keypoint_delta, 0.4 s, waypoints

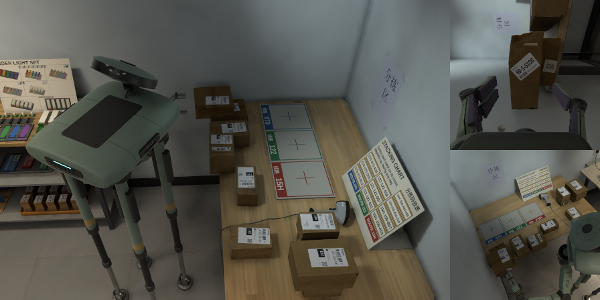R -236 1327 1778, 99 0 11, 0 100 0, 100. Base. Camera 1438, 0 69 73, 100 1 0

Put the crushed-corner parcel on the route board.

R575499509 B500500500
